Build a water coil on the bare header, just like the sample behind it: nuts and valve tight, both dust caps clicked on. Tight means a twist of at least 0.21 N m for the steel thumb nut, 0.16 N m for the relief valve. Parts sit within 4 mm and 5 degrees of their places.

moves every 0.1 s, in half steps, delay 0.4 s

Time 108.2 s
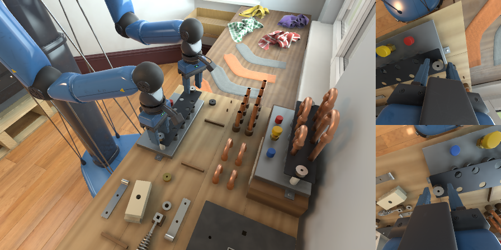C549 R472637358500600500548500588044e395591374 L499637417500600500581500558044e437591464

R500500500500500500460 L500500500500500500460
R500498500500500500461
L500500500500500500466
L500498500
R500498500500508500500 L500498500500506500500
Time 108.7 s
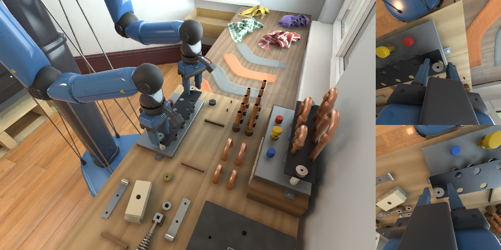C549 R472637358500600500548500588039e395591374 L499637417500600499581500558044e436591465

R500498500500546500500 L500498500500544500500
R500500500500586498500 L500498500500586498500
R500500500500604498500 L500498500500604498500
R500500500500608500500 L500498500500608500500
R500500500500608500500 L500498500500608500500
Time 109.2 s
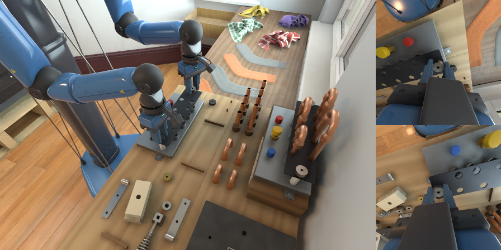C549 R472637358500600500550500587025e395591374 L499637417500600500583500556027e436591465

R500500500500608500500 L500498500500608500500
R500500500498608500500 L500498500500608500500
R500500500498608500500 L500500500500608498500
R502500500500608498500 L500500500500608498500
R502500500500608498500 L500500500500608500500
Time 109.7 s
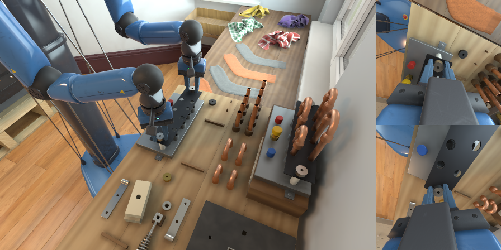C549 R472637358500600500599500511025e395591374 L499637417500600500595500467027e436591465

R502500500498608500500 L500500500500608500500
R502500500498608500500 L500500500500608500500
R502500500498608498500 L500500500500608500500
R502500500498608498500 L500500500500608500500
R502500500500606500500 L500500500500608500500
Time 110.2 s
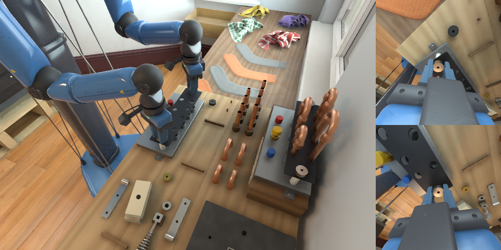C549 R472637358500600500561500421025e395591374 L499637417500600500521500402027e437591465

R502500500500606500500 L500500500500608500500
R502500500498608500500 L500500500500608500500
R502500500498608500500 L500500500500606500500
R500500500498608500500 L500500500500606500500
R500500500498608500500 L500500500500608500500
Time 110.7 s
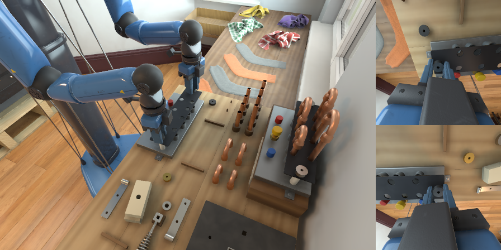C549 R472637358500600500464500407025e395591374 L499637417500600500427500432027e437591465

R500500500500608500500 L500500500500608500500
R500500500500608500500 L500500500500608500500
R500500500498608500500 L500500500500608498500
R500500500498608500500 L500500500500608498500
R500500500500608500500 L500500500500608500500
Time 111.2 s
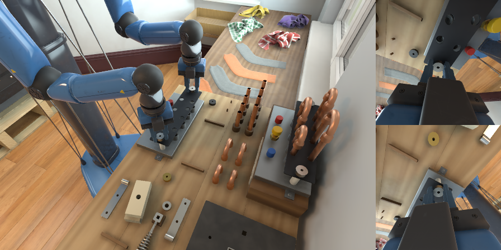C549 R472637358500600500401500483025e395591374 L499637417500600500404500527027e437591465

R500500500500608498500 L500500500500608500500
R500500500498608500500 L500500500500608500500
R500500500498600500500 L500500500500600500500
R500500500500562500500 L500500500500562500500
R500500500500522500500 L500500500500522500500
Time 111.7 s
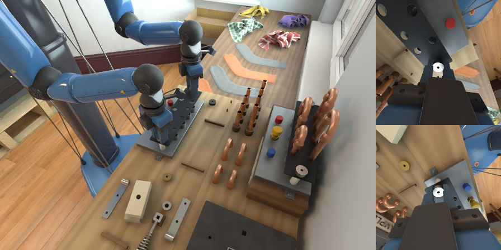C549 R472638358500600500435500576025e395591374 L499637417500600500474500596027e437591465

hold
hold
R500500500500500500515 L500500500500500500515
R500500500500500500511 L500500500500500500509
hold
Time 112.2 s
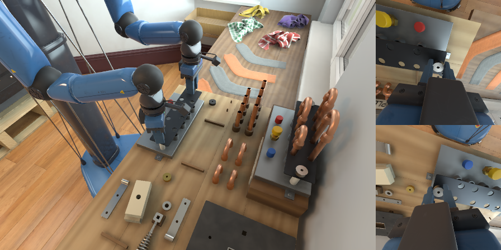C549 R472638358500600500498500600025e395591374 L499637417500600500541500591027e436591465

hold
R500500500498492500500 L500500500500494500500
R500500500498456500500 L500498500500456500500
R500498500500418500500 L500498500500418500500
R500498500500402500500 L500500500500402500500
R500500500500398500500 L500500500500398500500
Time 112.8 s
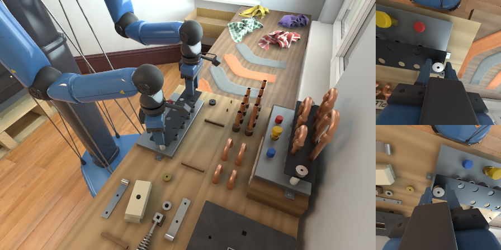C549 R472638358500600500497500600036e395591374 L499638417500600500541500591036e436591465

R498500500500396502500 L500500500500396500500
R498500500500398502500 L500500500500396500500
R500500502502398500500 L500500502500396500500
R500500502502396500500 L500498502500398500500
R500498500500396500500 L498498500500398500500
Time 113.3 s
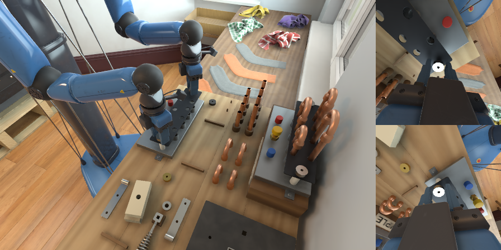C549 R472638358500600499426501567036e395591374 L499638417500600500462500593036e437591465

R500498500500398500500 L498500500500398500500
R500500500500398500500 L500500500500398500500
R500500500500398500500 L500500500500398500500
R500500500500396500500 L500500500500396500500
R500500500500396500500 L500500500500396500500
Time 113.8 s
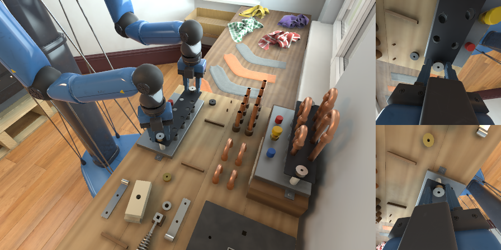C549 R472637358500600500403500475036e395591374 L499637417500600500402500520036e436591465

R500500500500398500500 L500498500500398500500
R500500500500398502500 L500498500498398500500
R500498500498398500500 L500500500498396500500
R500498500500398500500 L500500500500396500500
R498500500500396500500 L500500500500398502500
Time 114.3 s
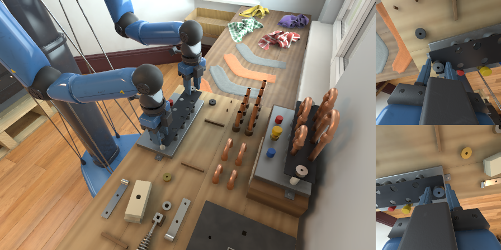C549 R472638358500600500467500406036e395591374 L499638417500600500429500429036e436591465

R498500500500396500500 L498500500500398502500
R500500500500398500500 L500500500500398500500
R500500500500398500500 L500498500500398500500
R500500500500396500500 L500498500500396500500
R500498500500398500500 L500500500500396500500
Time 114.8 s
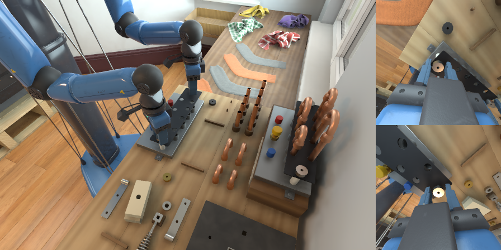C549 R472638358500600500560500420036e395591374 L499638417500600500519500402036e437591465

R500498500498398500500 L500500500500398500500
R500500500498398500500 L500500500500398500500
R500500502500398500500 L498500500500398500500
R500500500500404500500 L498500500500404500500
R500498500500440500500 L500498500500440500500
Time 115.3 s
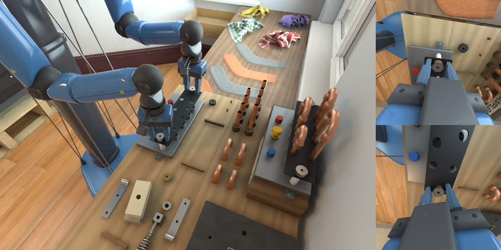C549 R472638358500600500600500505036e395591374 L499638417500600500592500462036e437591465

hold
hold
R500500500500500500464 L500500502500500500464
hold
hold
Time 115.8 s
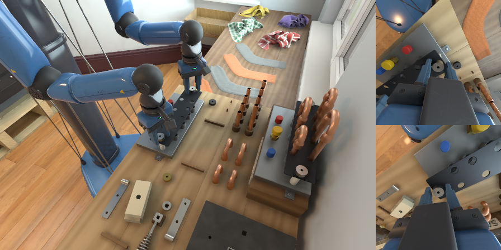C549 R472637358500600500569500572036e395591374 L499637417500600500594500535036e437591465

hold
hold
hold
R500500502500508500500 L500500500500508498500
R500500502500544500500 L500500500500544498500
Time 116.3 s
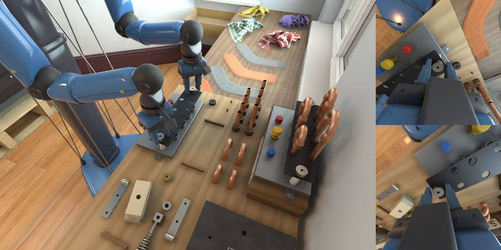C549 R472638358500600500569500572031e395591374 L499637417500600500593500536028e437591465

R500500502500582500500 L500500500500582500500
R500500502500600500500 L500500500500600500500
R500500502500604500500 L500500500500602500500
R500500502500604500500 L500500500500602500500
R500500502500604500500 L500500500500604500500
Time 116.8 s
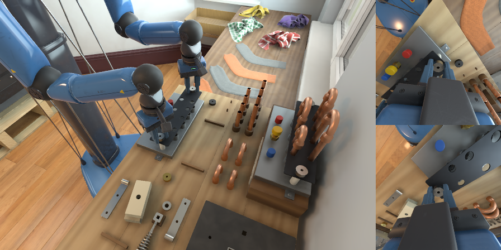C549 R472638358500600500584500555025e395591374 L499638417500600500599500513027e436591465

R502500502500604498500 L500500500500604500500
R502500502500604498500 L500500500500604500500
R502500502500604500500 L500500500500602500500
R502500500500604500500 L500500500500602500500
R502500500500604498500 L500500500500604500500
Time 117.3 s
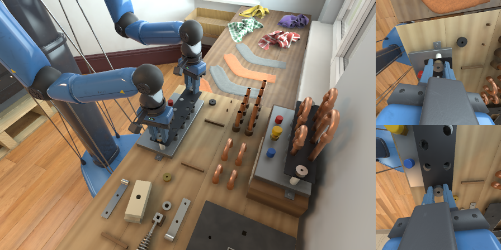C549 R472638358500600500592500461025e395591374 L499638417500600500566500425027e436591465

R502500500498604498500 L500500500500604500500
R502500500498604500500 L500500500500602500500
R502500500500602500500 L500500500500602500500
R502500500498602500500 L500500502500602500500
R502500500498604500500 L500500502500604500500
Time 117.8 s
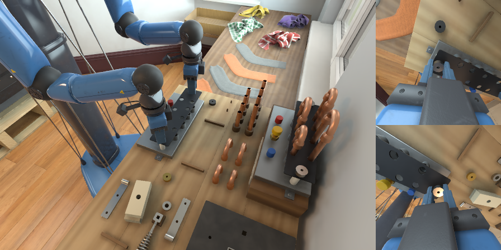C549 R472638358500600500519500402025e395591374 L499638417500600500474500403027e437591465

R502500500498604500500 L500500502500604500500
R502500500498602500500 L500500502500602500500
R502500500498602500500 L500500502500602500500
R500500500498604500500 L500500502500604500500
R500500500498604500500 L500500502500604500500
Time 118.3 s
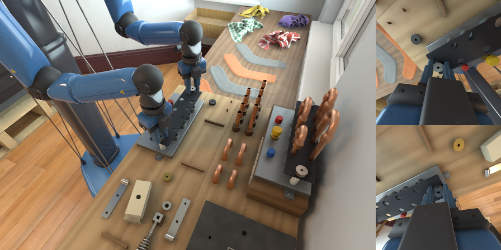C549 R472638358500600500429500430025e395591374 L499638417500600500405500468027e437591465

R500500500498602500500 L500500502500602500500
R500500500498602500500 L500500502500602500500
R500500500498604500500 L500500500500602500500
R500500500498604500500 L502500500500602500500
R500500500498602500500 L502500500500604500500
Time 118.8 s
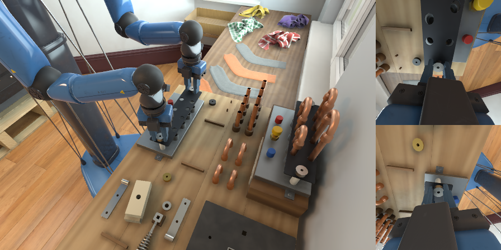C549 R472638358500600500402500520025e395591374 L499638417500600500421500561027e436591465

R500500500498602500500 L502500500500604500500
R500500500498596500500 L502500500500596500500
R500500500498560500500 L502500500500560500500
hold
hold
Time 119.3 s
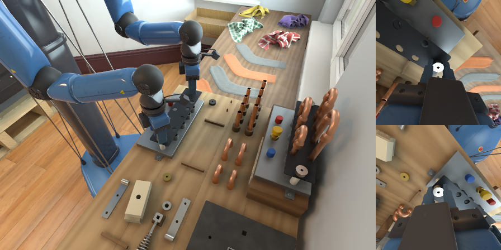C549 R472638358500600500462500593025e395591374 L499638417500600500506500600027e437591465

hold
R500500500498500500514 L500500500500500500514
R500500500498500500511 L500500500500500500509
hold
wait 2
R500500500500500500500 L500500500
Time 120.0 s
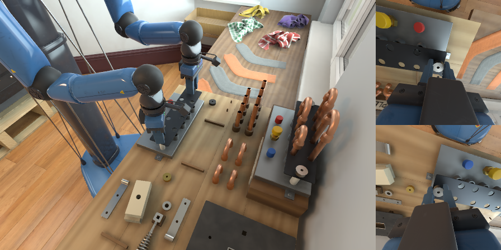C549 R472638358500600500498500600025e395591374 L499638417500600500542500591027e437591465

hold
hold
R500500500500478500500 L500500500500476500500
R500500500500436500500 L500500500500434500500
R500498500500406500500 L500498500500406500500
R500498500500398500500 L500498500500398500500
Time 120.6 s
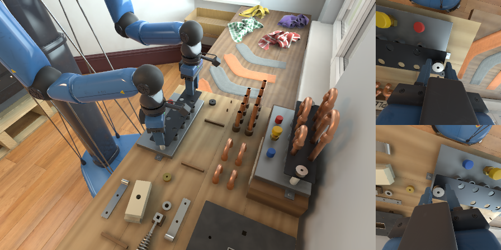C549 R472638358500600500498500600036e395591374 L499638417500600500542500591036e437591465

R500500502500398500500 L500500500500398500500
R500500502500398500500 L500500500500398500500
R498500500500398500500 L500500500500398500500
R498500500500396500500 L500500500500396500500
R500500500500396500500 L498500502500396500500
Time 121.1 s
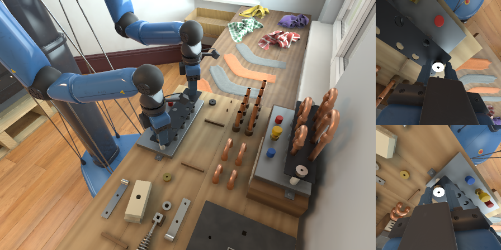C549 R472638358500600500440500580036e395591374 L499638417500600500481500598036e437591465

R500500500500398502500 L498500502500398500500
R500500500500398502500 L500498500500398500500
R500498500500396500500 L500498500500398500500
R500498500500396500500 L500500500500398500500
R500500500500398500500 L500500500500396500500
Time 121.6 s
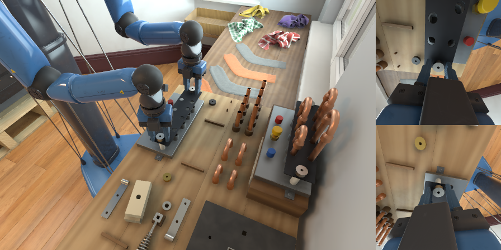C549 R472638358501600500400500495036e395591374 L499638417500600500408500538036e436591465

R500500500500398500500 L500500500500396500500
R500500500500398500500 L500500500500398502500
R500500500500398502500 L500500500500398502500
R500500500500396502500 L500498500500398500500
R500498500500396500500 L500498500500398500500
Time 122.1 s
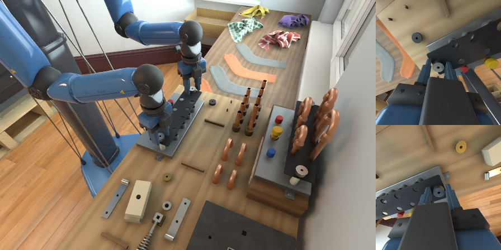C549 R472638358500600500449500414036e395591374 L499638417500600500417500445036e436591465

R498498500500398500500 L498500500500396500500
R498500500500398500500 L498500500500396500500
R500500500500398500500 L500500500500398500500
R500500500500396500500 L500500500500398500500
R500500500500396500500 L500500500500396500500
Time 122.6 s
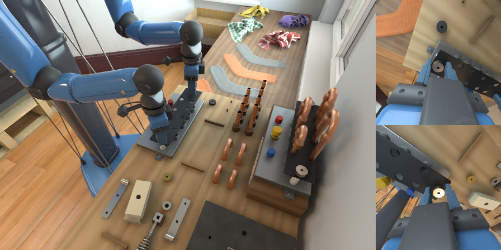C549 R472638358500600500543500410036e395591374 L499638417500600500499500400036e437591465

R500500500500398500500 L500498500500396500500
R500498500500398500500 L500498500500398500500
R500498500500396500500 L500500500500398500500
R500500502500398500500 L500500500500398500500
R500500502500420500500 L500500500500420498500
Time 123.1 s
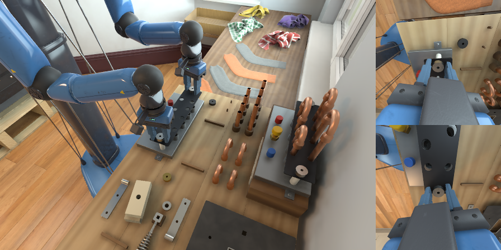C549 R472638358500600500599500486036e395591374 L499638417500600500583500444036e437591465

R500500500500462500500 L500498500500462498500
hold
hold
R500498500500500500464 L500500502500500500464
hold
